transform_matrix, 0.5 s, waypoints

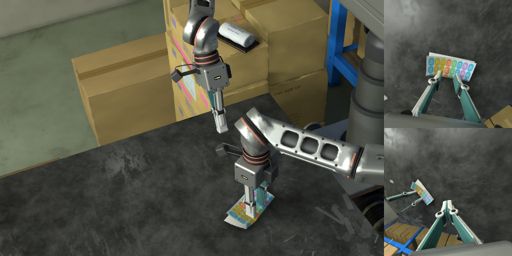R 570 54 121, -1 38 -93, 3 -93 -38, 0. L 572 270 34, 0 0 -100, -86 -52 0, 35. Camera 988 1147 1227, -21 -70 -69, -93 36 -8
right matrix: 0.999 0.032 -0.010 0.570 0.033 -0.926 0.377 0.054 0.003 -0.377 -0.926 0.121; gripper: 0.000
left matrix: 0.515 -0.857 0.004 0.572 -0.857 -0.515 -0.002 0.270 0.004 -0.002 -1.000 0.034; gripper: 0.035

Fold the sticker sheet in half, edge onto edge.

right matrix: 0.999 0.033 -0.008 0.570 0.033 -0.926 0.377 0.054 0.005 -0.377 -0.926 0.121
left matrix: 0.516 -0.857 0.003 0.581 -0.857 -0.516 -0.002 0.256 0.004 -0.002 -1.000 0.047; gripper: 0.090
